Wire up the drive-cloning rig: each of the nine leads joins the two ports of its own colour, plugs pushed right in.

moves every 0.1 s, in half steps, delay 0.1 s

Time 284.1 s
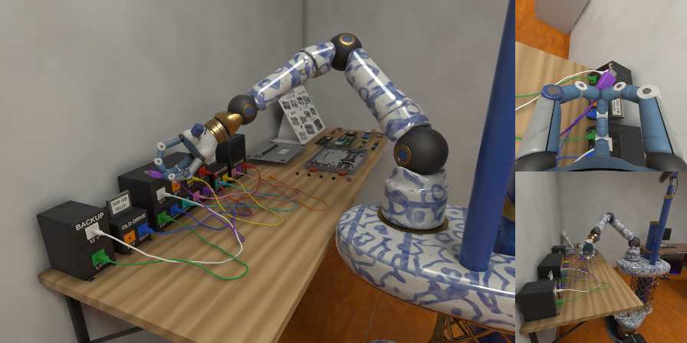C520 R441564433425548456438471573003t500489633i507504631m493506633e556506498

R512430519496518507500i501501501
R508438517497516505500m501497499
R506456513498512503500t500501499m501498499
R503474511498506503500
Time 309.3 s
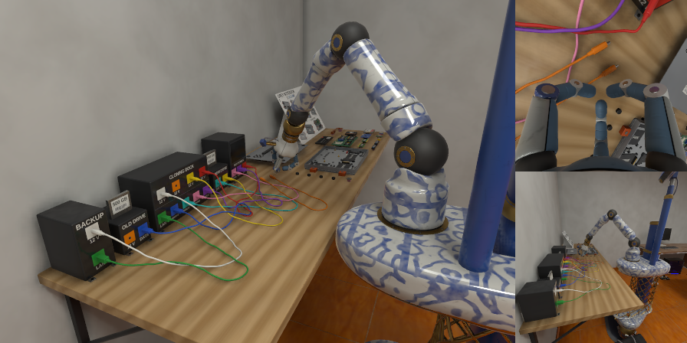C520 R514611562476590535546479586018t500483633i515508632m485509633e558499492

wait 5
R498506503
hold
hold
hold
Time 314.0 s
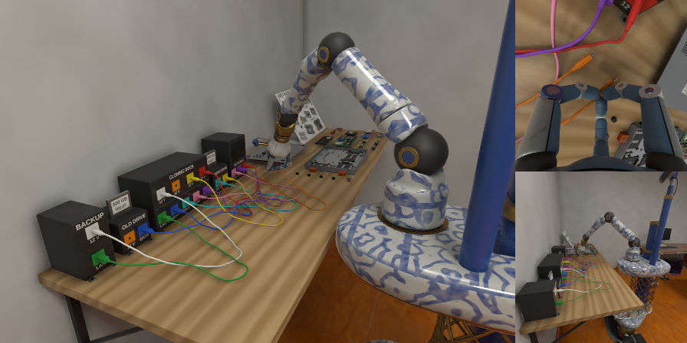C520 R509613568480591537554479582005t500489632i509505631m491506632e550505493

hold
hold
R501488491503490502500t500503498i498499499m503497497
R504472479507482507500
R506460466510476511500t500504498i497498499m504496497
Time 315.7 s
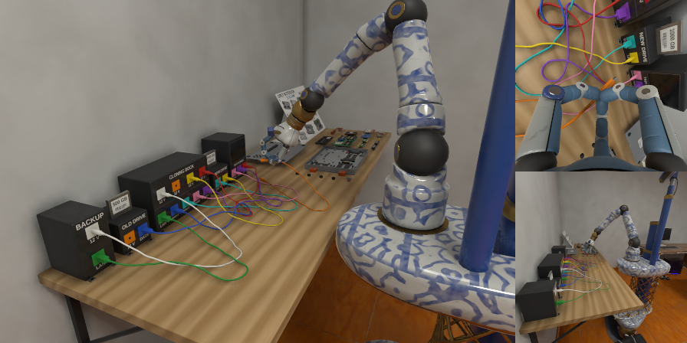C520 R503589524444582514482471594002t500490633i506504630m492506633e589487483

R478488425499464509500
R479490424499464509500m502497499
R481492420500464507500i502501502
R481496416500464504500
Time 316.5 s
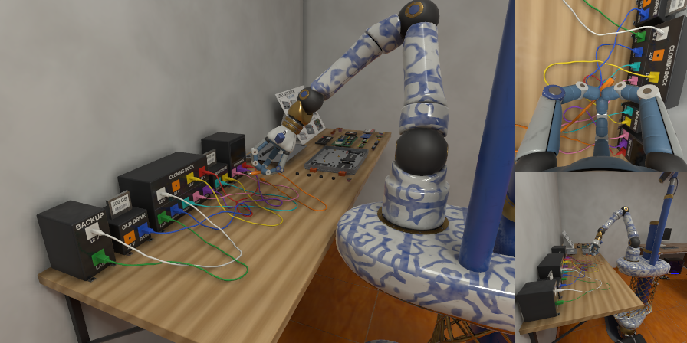C520 R496586484441579483437467570004t500490633i508505632m492506634e598489486

R486512405497464498500t500501499
R486510405497462498500m501498499
R486512405497462501500
R487512403496464502500
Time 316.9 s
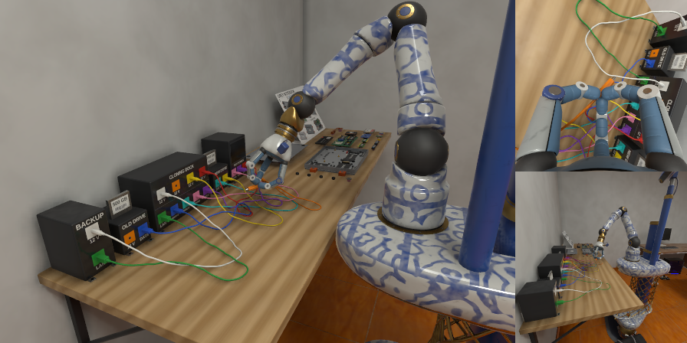C520 R493588462449579467419469550004t500490633i508505632m491506633e591489488

R487510403495466504500
R488510401494466506500
R489510399494468506500
R490508400494472506500
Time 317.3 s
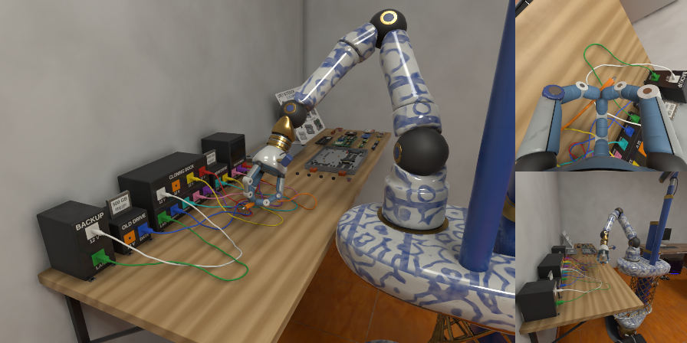C520 R491590439457577453410467528004t500490633i508505632m491506633e582493492

R493504400493476503500
R494502403496482502500
R496500406496486502500
R496500411497488501500
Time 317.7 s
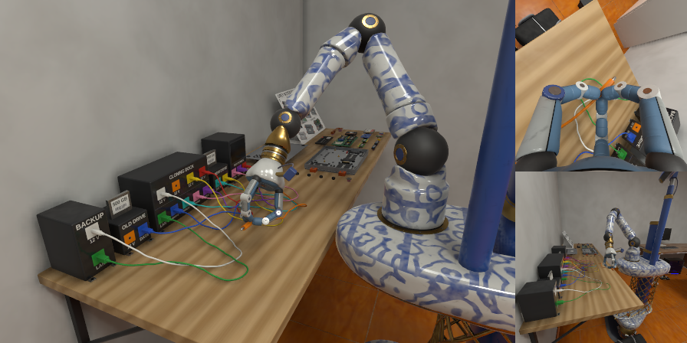C520 R490590416464574444407465514004t500490633i508505632m491506633e568495491

R495500415497488501500
R497498416497488501500
R498498415497488501500
R498500415497488501500
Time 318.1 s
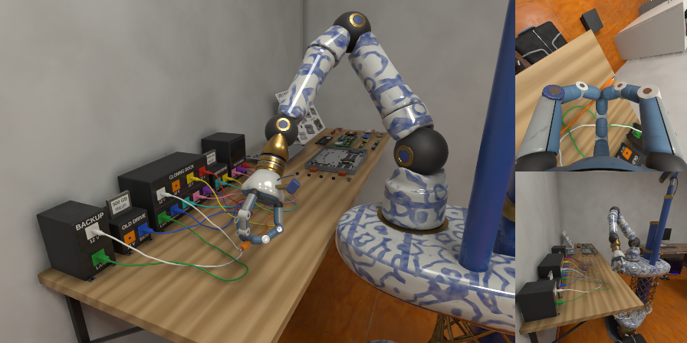C520 R490590396469574440406465506004t500490633i508505632m491506633e556494483

R497500416498488503500
R499498422496490502500
R499498432497492501500
R499500452497494501500
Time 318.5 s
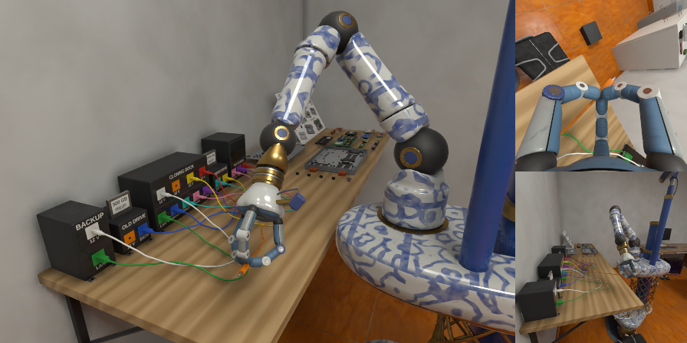C520 R490590377473572436407464498004t500490633i508505632m491506633e546494473

R500500474499496502500
R499500490
hold
hold
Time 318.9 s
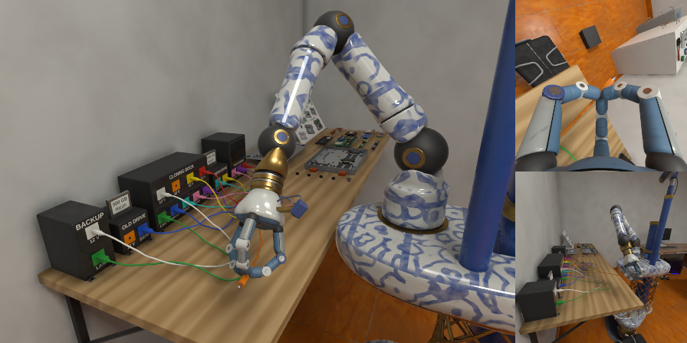C520 R490589370475572435407464496004t500490633i509505632m491506633e542494468

hold
hold
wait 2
R501500505
hold
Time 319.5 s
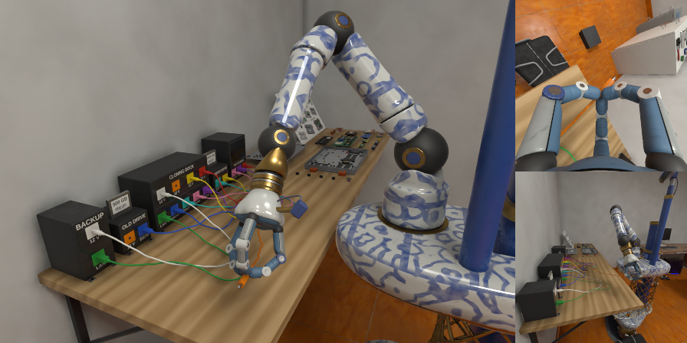C520 R490589371474572435407463496004t500490633i509505632m491506633e542494468

R499500506
hold
hold
hold
R493502512501504498500
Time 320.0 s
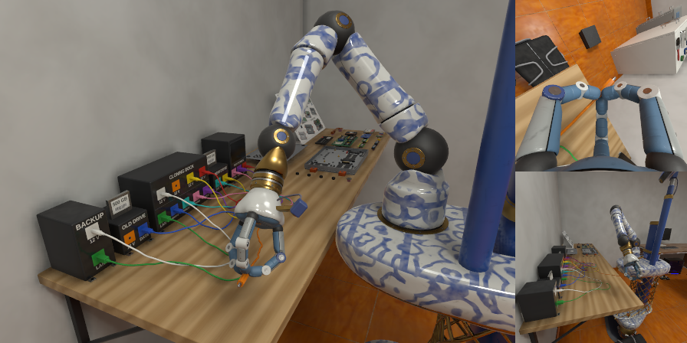C520 R490589371474572435407463496004t500490633i509505632m491506633e542494468

R481502524502510497500
R467502539505518496500
R456502553508526495500
R449502560508532495500
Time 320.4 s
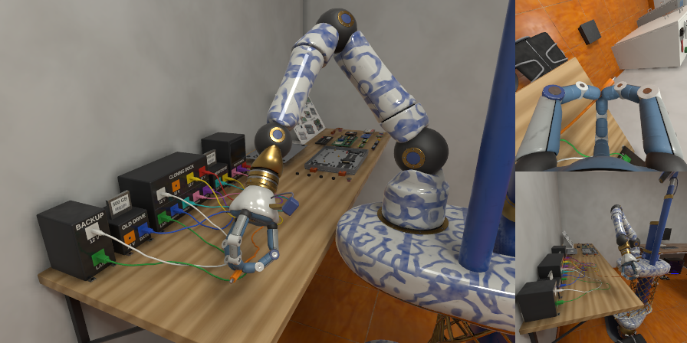C520 R486589375471574439406465503004t500490633i509505632m491506633e544493467

R444502564505534496500
R440502567504534498500
R440502567503536499500
R442502568502536501500
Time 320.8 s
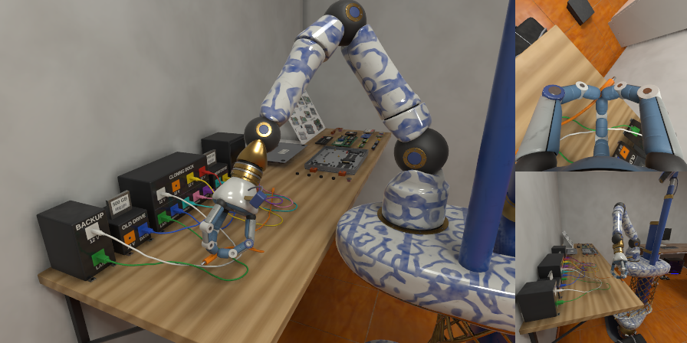C520 R473590389460577450408468524004t500490633i509505632m491506633e547489462

R442504568502536501500
R442506568501536503500
R444506564500536504500
R448508562500536504500
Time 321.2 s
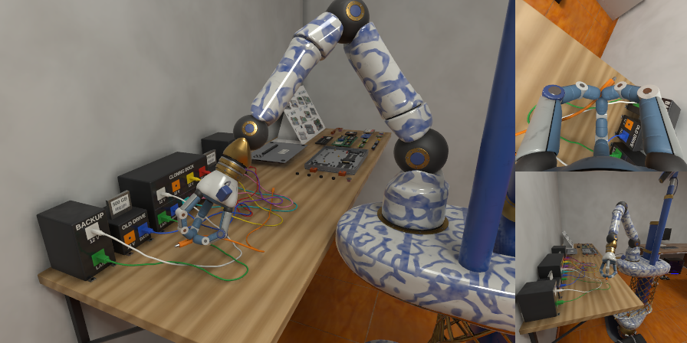C520 R460590403447577463419467548004t500490633i509505632m491506633e547488458

R451512557499534502500
R457516551500534500500
R462522547500536500500
R465524542500536500500
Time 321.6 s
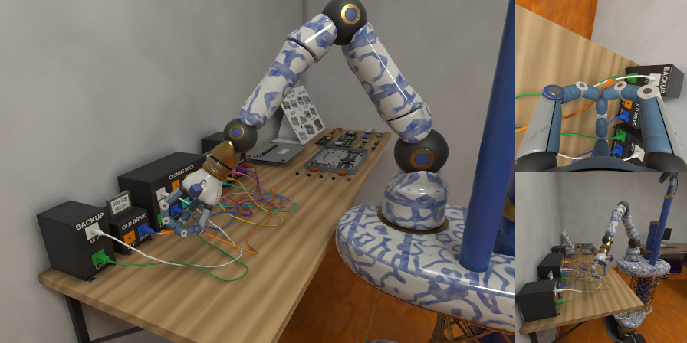C520 R448592415439576478434467568004t500490633i509505632m491506633e543489451

R467526539501536498500
R469528535503536499500
R470528533502536501500
R472530534502536504500
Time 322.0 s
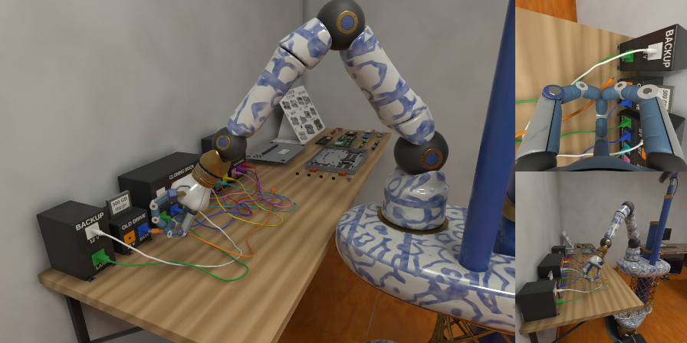C520 R440596424435576495455467583004t500490633i509505632m491506633e538492437

R473532533502536504500
R474534531502536504500
R472538530501536505500
R471544529504536505500
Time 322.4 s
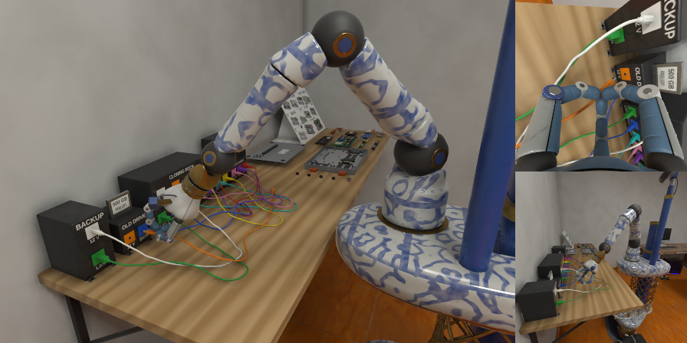C520 R434602431435575513480466592004t500490633i509505632m491506633e533499419

R469546528504534505500
R462542524502524504500
R460540527501514503500
R469532523502506501500
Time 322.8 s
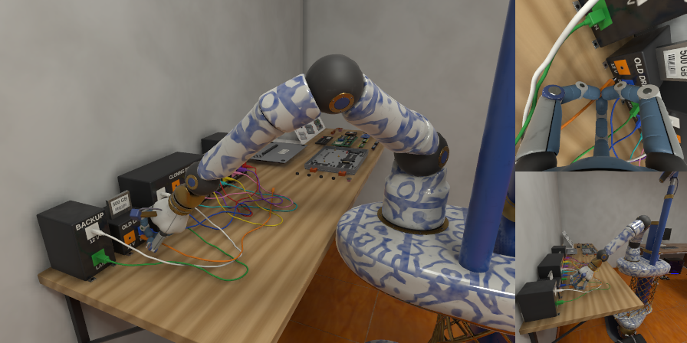C520 R426610437437572529503464593004t500490633i509505632m491506633e528518400

R482520515
R492510509
hold
hold
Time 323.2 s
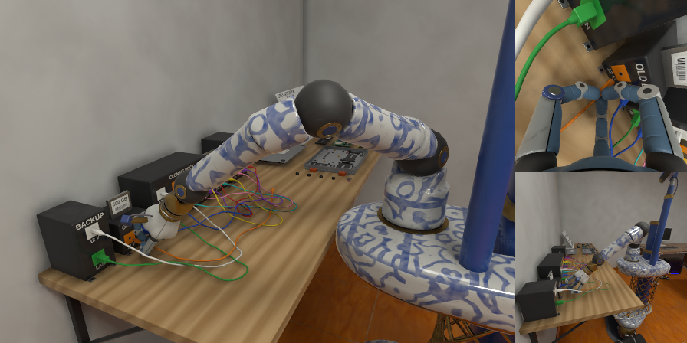C520 R421614440438572532505463593004t500490633i509505632m491506633e524525399

R500504504
hold
hold
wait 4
R502506504
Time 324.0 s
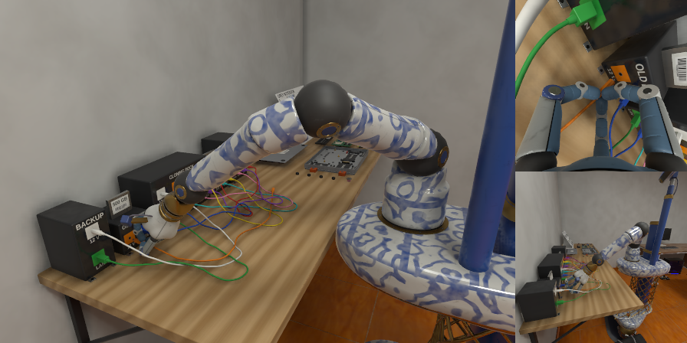C520 R421614440438572532505463593004t500490633i509505632m491506633e524525399

hold
R500504504
hold
hold
R494502510497500501500
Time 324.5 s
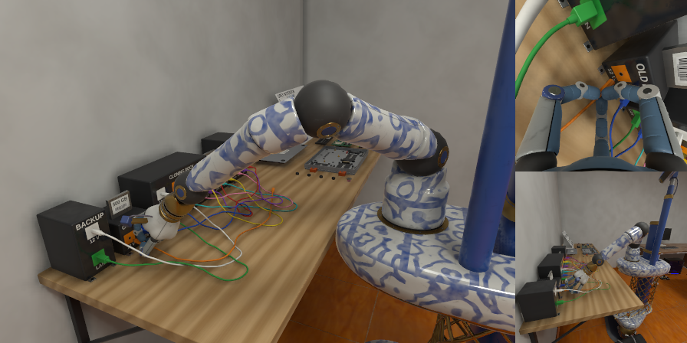C520 R421614440438572532505463593004t500490633i509505632m491506633e524525399

R486500515495500501500
R486502515
R493506512
R496508510499500502500
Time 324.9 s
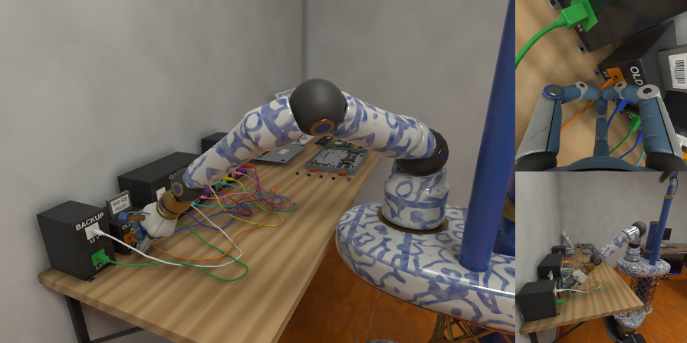C520 R419614442437572530506465594004t500490633i509505632m491506633e522525402

R496508510
R496508510
R496508510
R498504508
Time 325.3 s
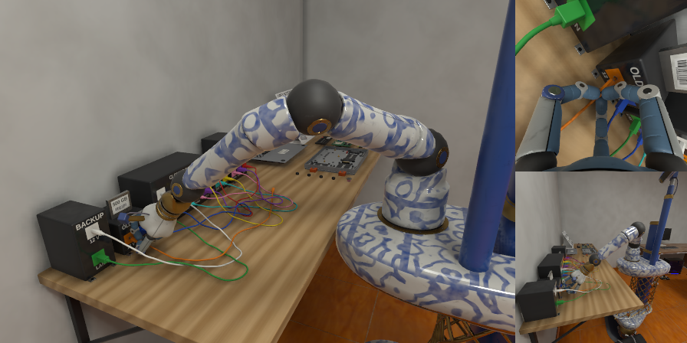C520 R418615443437572530506466594005t500490633i509505632m491506634e521525403

R497500505
R495498504
R497498505
R497500505
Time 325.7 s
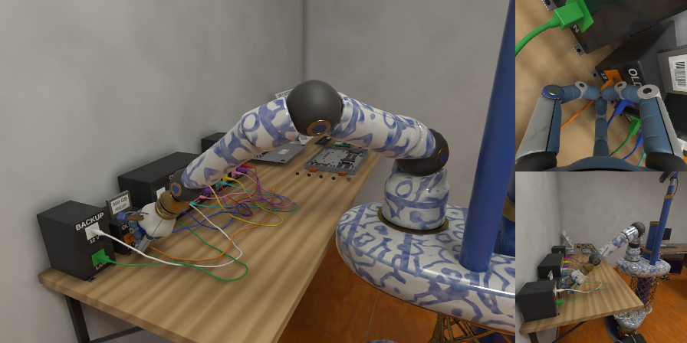C520 R417614443437572530506466594005t500489633i509505632m490506634e521526403

hold
hold
hold
hold
R495502509502500504500t500505497i497499498m507498496
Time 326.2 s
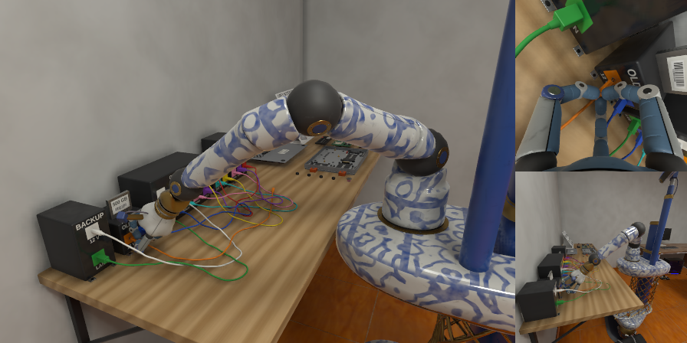C520 R417614443437572530506466594005t500489633i509505632m490505634e521525403

R492500509503502507500t500508495i493496495m511496492
R489500510504502509500t500511492i489494491m516493488
R487500511504502509500t500512492i490494492m516491487
R484504514503502507500t500510494i494496495m513492491
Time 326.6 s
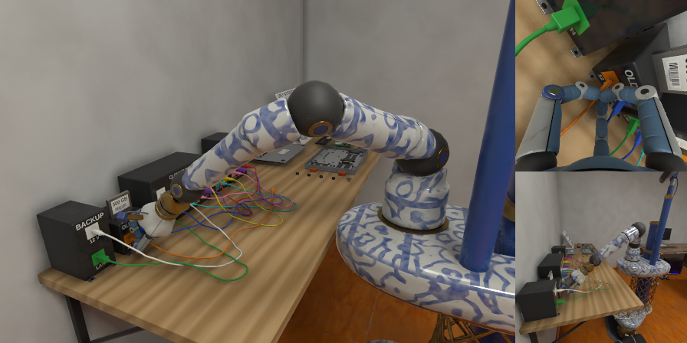C520 R417613443434568532508464593002t500490633i504503629m491507633e521526403

R484506514504502505500t500508496i496498497m510492493
R486504515t500505497i500500499m507494496
R482504517t500504498i501500500m506495497
hold
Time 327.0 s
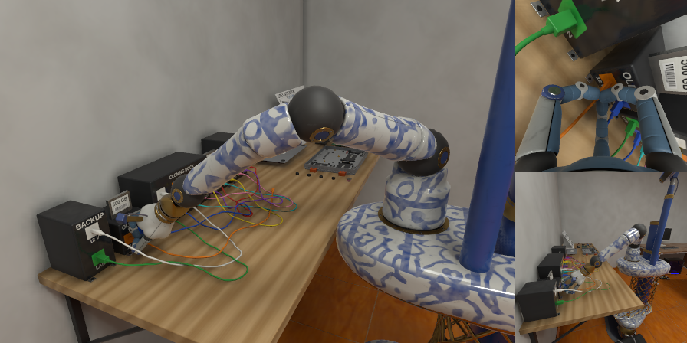C520 R416613443433566534510462592002t500490632i504503629m491507632e521528401

hold
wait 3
R493504512t500503499m504498499
R500504507t500501500m501500500
R502504508t500499500i501501500m499501500
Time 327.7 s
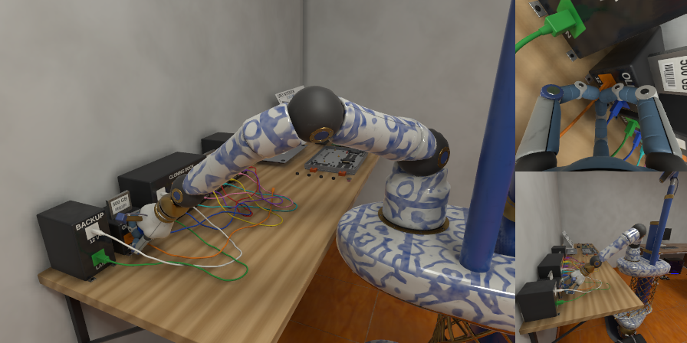C520 R416613444433565534510462592003t500489632i505503629m490506632e521528401

R502502508t500498500i502501500m498501500
R503498507498502499500t500497500i503502500m497502500
R508494502496500495500t500497499i503502500m497502500
R514486497495500490500t500495499i507504501m496502500
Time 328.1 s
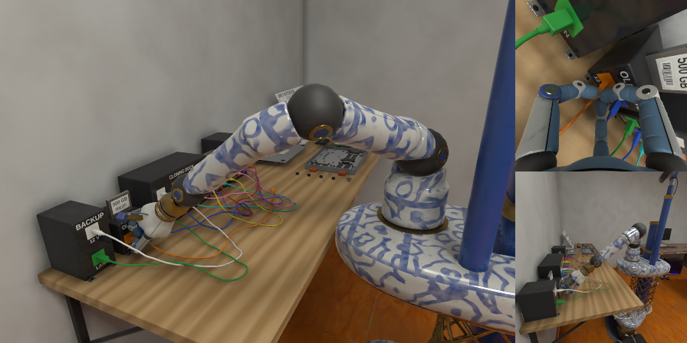C520 R416612444433565535511463592007t500486633i507504629m489507632e521527401

R519480495494500487500t500497500i507504502e524504461
R521478492495500490500i506503502
R526480492496500491500i503502502
R533482492497500493500i502501502
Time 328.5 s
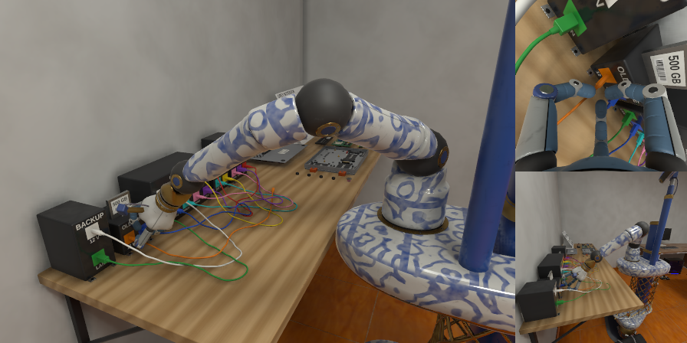C520 R420608442438572532508466594017t500482632i513508631m485509632e525524398

R540480489496500495500t500498500i503502501m498501500
R546472498490504489500t500492500i508504501m493504500
R553466509484506481500t500487500i512507500m488507500
R554468519478506475500t500485504i515509506m485509506
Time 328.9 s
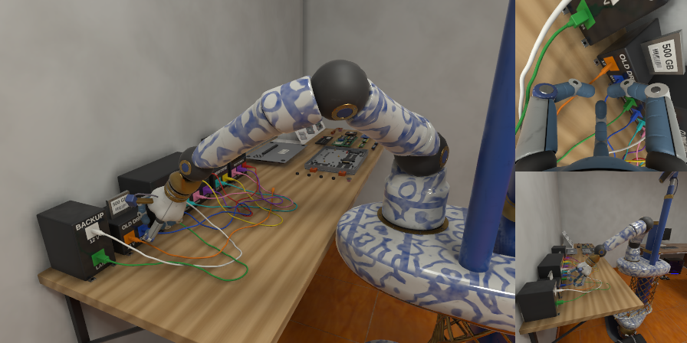C520 R429602439442576529507469595023t500480633i517510632m483510632e531516397

R553472528476508474500t500485510i516510513m484509513
R551482531476508474500t500488512m488507512
R554492531474508473500t500492508
R556498532476510471500t500497503i502501502m498501502
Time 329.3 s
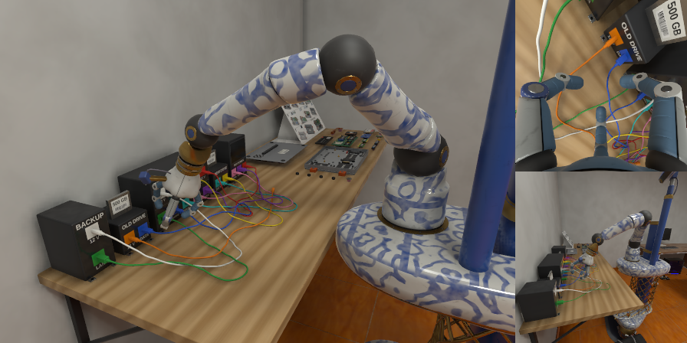C520 R441596443458589517507484598064t500461642i535521643m465520643e534507403

R557500533477510469500
R557502533478510470500e490496520
R557504533478510470500t500499500e490500520
R560504532478512470500e488500523
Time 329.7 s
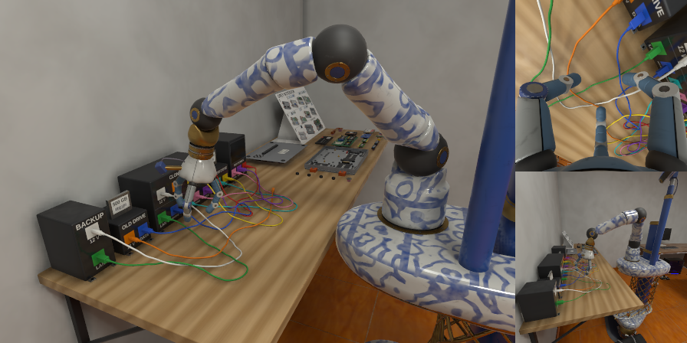C520 R454595449478598503513499599069t500459645i537522645m463521645e532504411

R559504534478512470500e487502525
R559506534478510470500
R559512534479510469500
R560524532480510467500
